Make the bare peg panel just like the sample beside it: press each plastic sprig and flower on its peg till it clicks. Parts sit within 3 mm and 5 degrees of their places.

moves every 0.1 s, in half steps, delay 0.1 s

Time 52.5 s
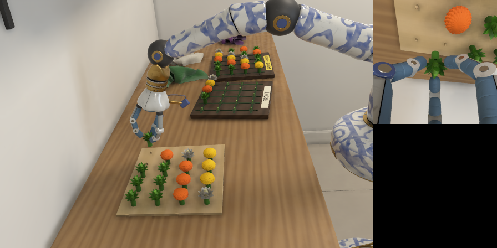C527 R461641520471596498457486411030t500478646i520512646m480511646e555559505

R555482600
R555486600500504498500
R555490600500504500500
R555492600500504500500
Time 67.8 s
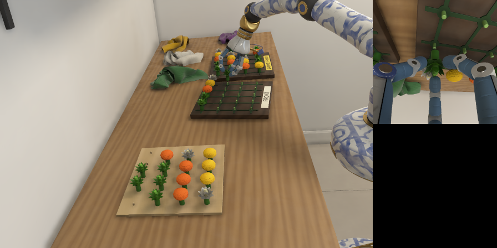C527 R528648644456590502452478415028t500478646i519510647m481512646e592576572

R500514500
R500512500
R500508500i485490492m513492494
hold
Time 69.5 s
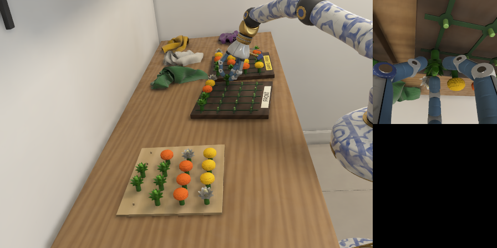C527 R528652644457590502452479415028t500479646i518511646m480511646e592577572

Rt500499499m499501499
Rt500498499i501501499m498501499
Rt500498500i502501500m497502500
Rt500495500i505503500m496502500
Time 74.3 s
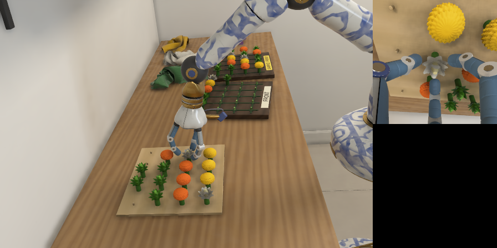C527 R487656506482598498456491410042t500471646i525515646m475514647e563547497

R500500500t500502500i499498500m502499500
Rt500504500i497497500m504498500
hold
Rt500504500i496498500m504498500
Rt500504500i496498500m504498500
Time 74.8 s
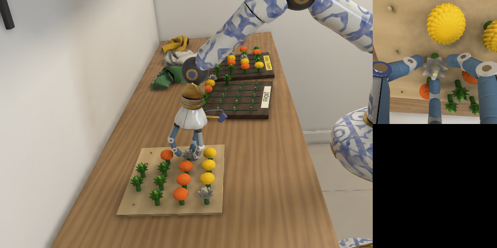C527 R487656506482598498456491410035t500475646i522513646m478513647e563547497

Rt500501500i496498500m501500500
Rt500505498i492495497m509495496
Rt500513494i483490491m518489490
R500498500t500519491i477487486m525486485
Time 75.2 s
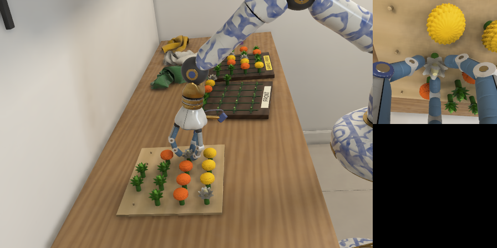C527 R487656506482598498456491410032t500476646i521512647m480512646e563547497

R500488500m523487487
R500478500
R502464502
R503454508
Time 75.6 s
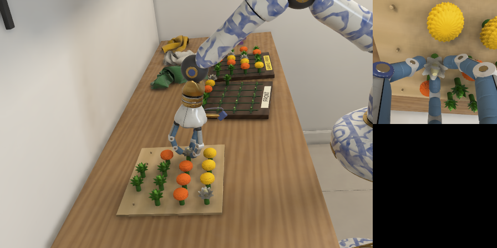C527 R487652506482598498456491410030t500477646i520511646m480511646e565545497

R510446533
R517446563
R525458590500502500500
R531474603
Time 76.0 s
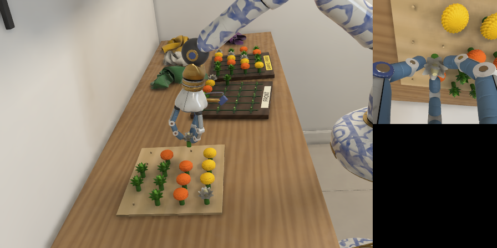C527 R489642515482598498456491411030t500477646i520511646m480511646e570539503

R532484609500502498500
R532488611
R532490613500504498500
R532492613e507504545
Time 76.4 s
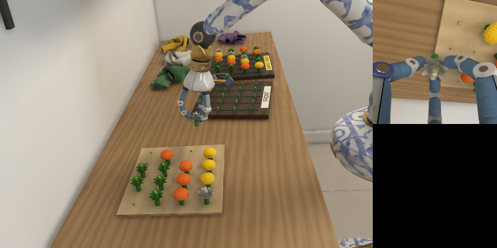C527 R496639538483598498455491411030t500477646i520511646m480511646e573538514

R532494611500504498500
R532494611
R534496611500504500500
R534496611500504500500
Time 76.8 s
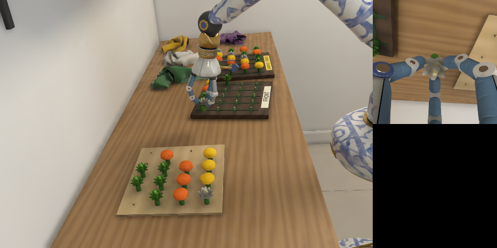C527 R504638565483599498452491413030t500477646i520511646m480511646e575540525

R532498611502504500500
R532498611
R532500611500504500500
R532502611500504498500
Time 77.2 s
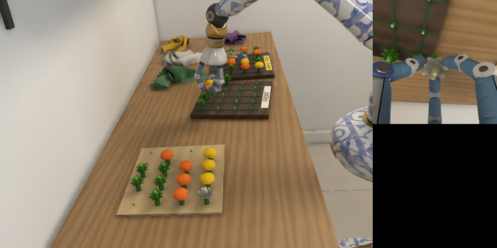C527 R510637585484599499451491413030t500477646i520511646m480511646e576545537

R532502613
R532502611502502500500
R532506611
R532510609500504500500
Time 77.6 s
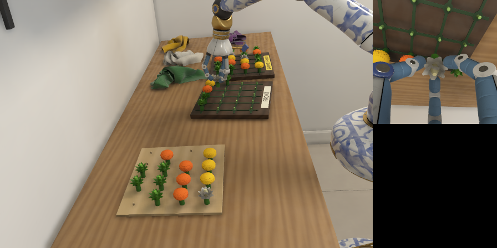C527 R517638609484599499449491414030t500477646i520511646m480511646e578556551

R529522598
R524532580
R514536551
R504532524
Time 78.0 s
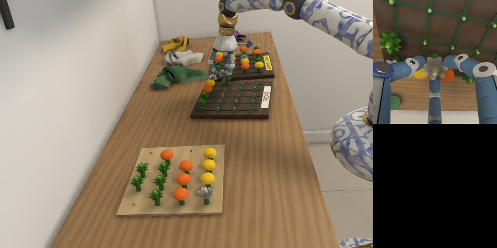C527 R523643628485599499448491415030t500477646i520511646m480511646e579574563

R499518508i479487487
hold
hold
hold
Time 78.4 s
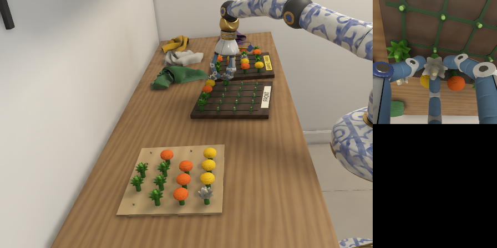C527 R523646630485599499448491415030t500477646i520511646m480511646e579576564

R500508498
R500516496502500498500
R500518498
R500514500
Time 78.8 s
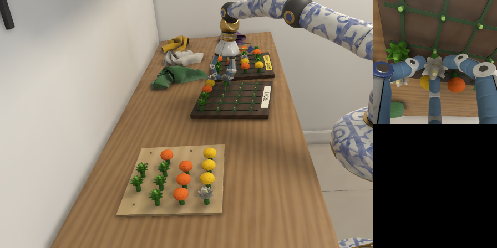C527 R523648629485599500448492415030t500477646i520511646m480511646e579576563

R502516500
R500518500
R498526500
R500532500
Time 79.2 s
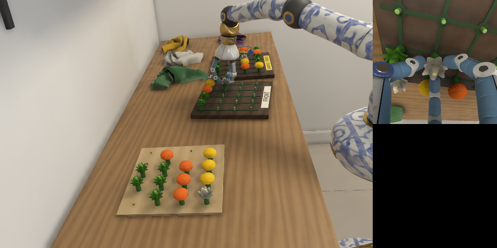C527 R523653629485599500448492415030t500477646i520511645m480511646e579577563

R502526498
R500524498498500498500
R500508500
R500492500
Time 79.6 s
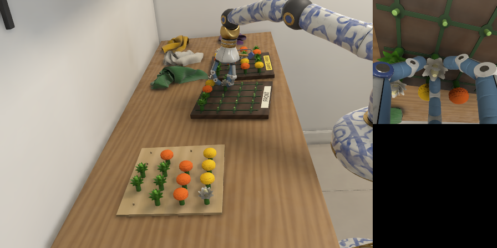C527 R523653629485599501448493415030t500477645i520511645m480511645e578578564

R502490498
R502490498
Ri478488488
hold
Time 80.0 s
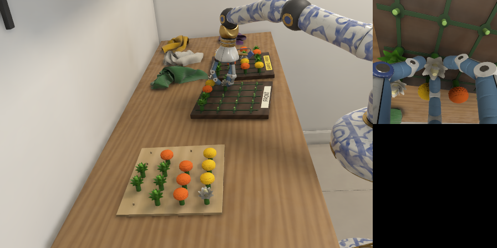C527 R523653629486599500448493415030t500477645i520511645m480511646e578578563

Rt500513495i483491492m518490491
Rt500505499i494497498m506496498
Rt500499500i501500500m499500500
Rm499501500
Rt500499499i502501499m499501499
Rt500498499m499501499
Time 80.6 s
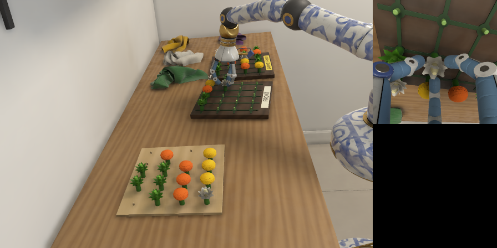C527 R523652629486599500448492415034t500475646i521512646m478513647e579577563

R500500500
Rt500499500
R500498500i501501500m498501500
R500484498t500498501i502501501
R499468492i502502501m498501501
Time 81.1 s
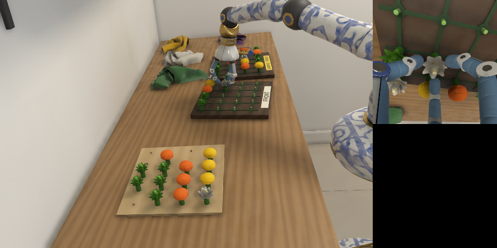C527 R523651629486599500448492415038t500473646i523513645m476514646e579577563

R495460464t500498501e492440467
R489464433i502501501
R485472409500498500500
R484482397
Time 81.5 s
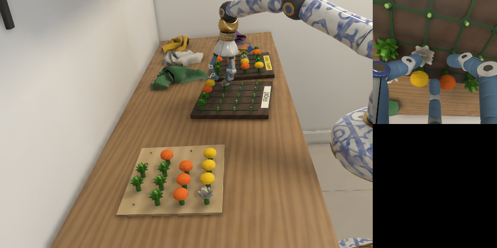C527 R521644617485599500448492415042t500471647i525514646m475514647e577561554

R482488390500498500500
R482492388500498500500
R484494389498496500500
R484496389
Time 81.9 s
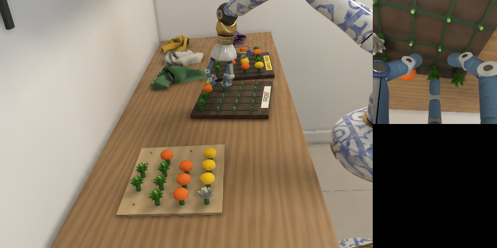C527 R518642597485599501449493414042t500471647i525514647m475514647e578546539

R482496388498496500500
R482498388e499464438
R482498390498496500500e498470440
R482500390498496502500
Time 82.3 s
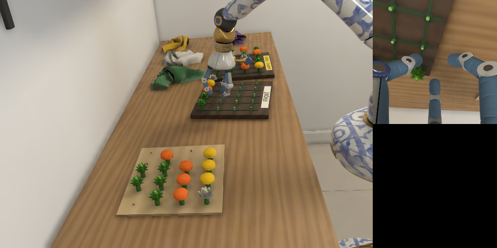C527 R514641573484599500451492413042t500471647i525514647m475514647e578538526

R482502390
R482502390500496500500
R482502388500496500500
R482504390500496500500
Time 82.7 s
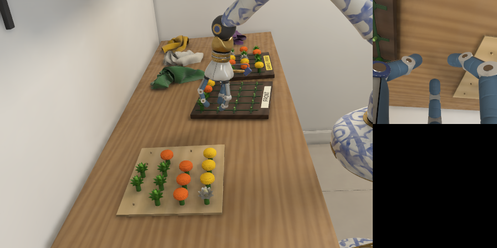C527 R509642547483599500454492412042t500471647i525514647m475514647e579533516

R482506390498496500500
R482506390
R484508391498498502500
R482508392500498502500
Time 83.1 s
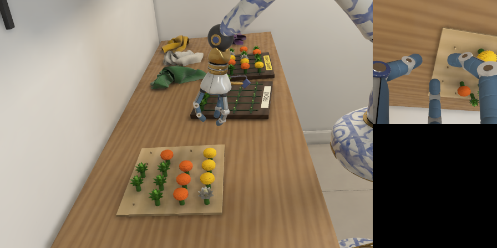C527 R506643526483599499455491411042t500471647i525514647m475514647e579532506

R485512401e490506449
R486518415e487510455
R490522441e488512471
R494520469e489510485
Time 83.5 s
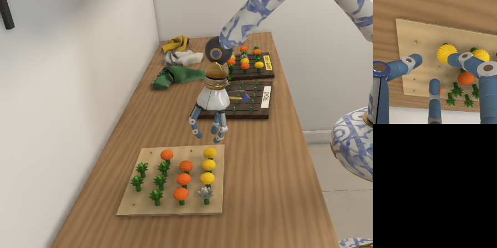C527 R503646507482598499456491411043t500471647i526514647m475514647e576534497

R499512488
hold
hold
hold
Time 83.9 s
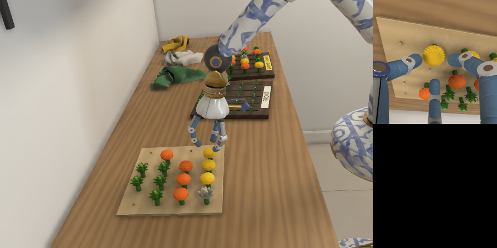C527 R502649504482598499456491411043t500471647i526514647m475514647e575534496

hold
R500508502
R500518502
R500528502
R500530500
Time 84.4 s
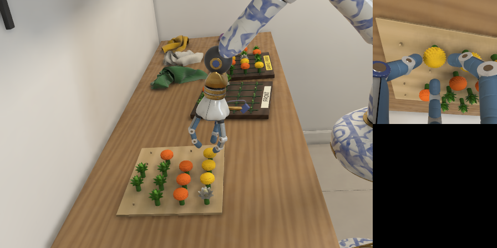C527 R502651505482598499456491411043t500471647i526514647m475514647e574536496

R500524500
R500516500
hold
hold
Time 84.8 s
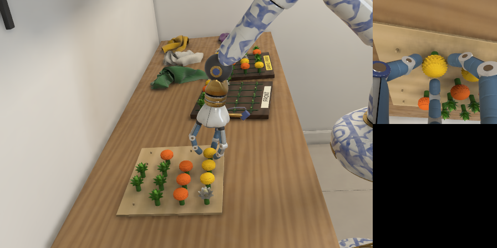C527 R502656505482598499456491411043t500471647i526514647m475514647e572538497

hold
Rt500505500i495498500m505497500
hold
Rt500505500i495498500m505497500
Ri495497500m502499500
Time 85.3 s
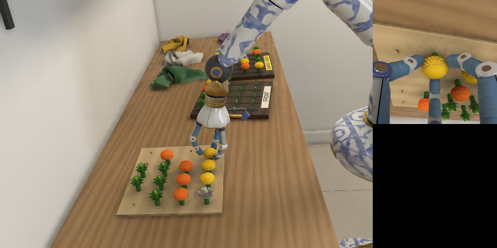C527 R502656505482598499456491411035t500475647i522513647m478513647e572537497

Rt500503499i496497498m505498498
Rt500506497i492495496m509495496
Rt500508497i491494495m511494495
Rt500506498i493496497m508495497
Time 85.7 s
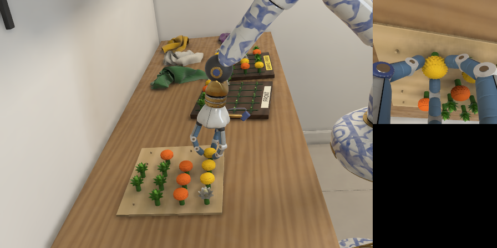C527 R502656505482598499456491411033t500476646i521512646m479512647e572537497

R500494500
R500484500
R502472502
R502462502
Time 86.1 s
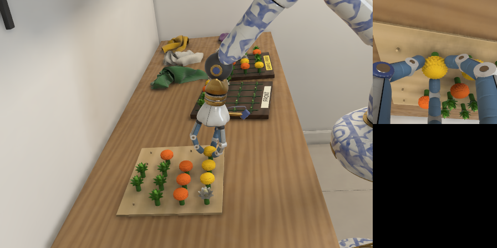C527 R502653505482598499456491411033t500476647i521512646m479512647e573536497

R503452516
R505446542
R511450573
R515462593
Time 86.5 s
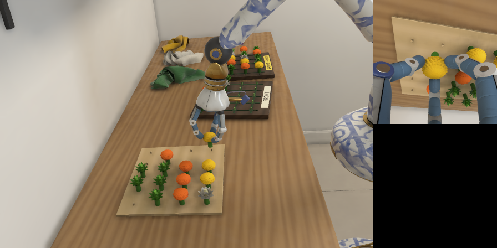C527 R504642513482598499456491411033t500476647i521512646m479512647e579532500

R516476605500502498500
R516484611500504500500
R516490611500504500500
R516492611e499508542
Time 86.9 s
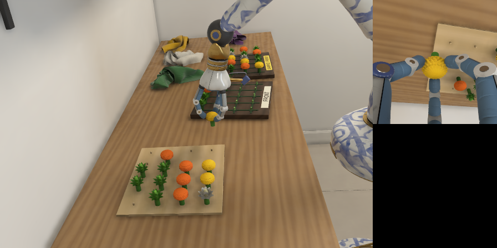C527 R507638536482598499454490412033t500476647i521512646m479512647e581531511

R516492611500504498500
R516494609
R518496612502504500500
R518496612502504500500
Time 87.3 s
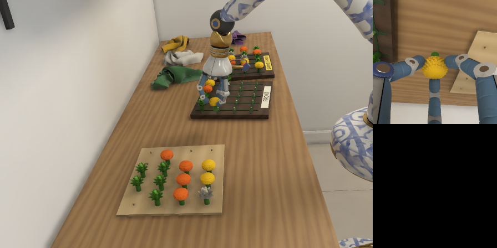C527 R511637562483599499452491413033t500476647i521512646m479512647e580534521

R518498610500504500500
R516500611500504500500
R516502611502504502500
R518502610t500507497i492495497m509495496
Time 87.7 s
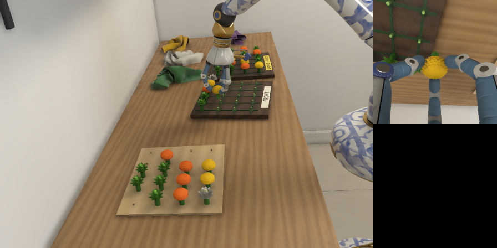C527 R514637583483599499450491414033t500476647i521512646m479512647e579540533

R518504610502502500500m510495496
R516508611500504500500t500508497i491494496e490554559
R515516601t500508497i490494496m511494495
R514528587
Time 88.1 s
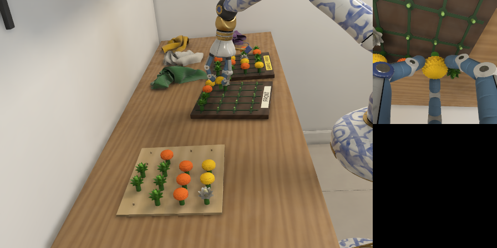C527 R518639606483599499448490415032t500476646i521512646m479512647e577551546

R509534563
R504534534
R501524512
hold
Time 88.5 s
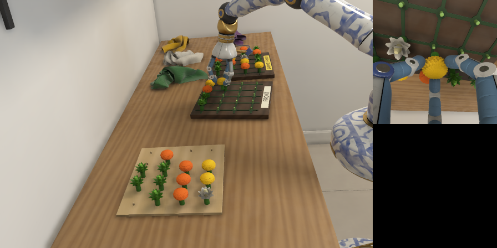C527 R519646615483598499449490415032t500476646i521512646m479512646e577559553

hold
R500500500
hold
R500504500
R500512500
